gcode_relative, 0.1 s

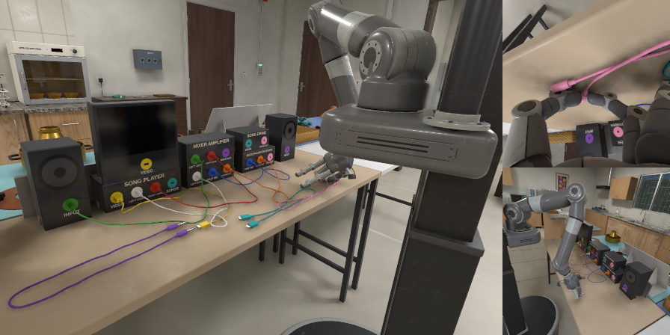R 279 -412 6, 43 -27 -86, 64 77 8, 8, tips 0 -20 156, 30 125 157, 0 12 159, -30 124 158. Base. Camera -7 718 437, 47 -82 -32, -86 -51 4

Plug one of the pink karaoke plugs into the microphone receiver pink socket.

G91 G1 X0.0 Y0.0 Z0.0 A0.0 B0.0 C0.0 S2.9
M100 (index) 0.0 -1.3 0.7
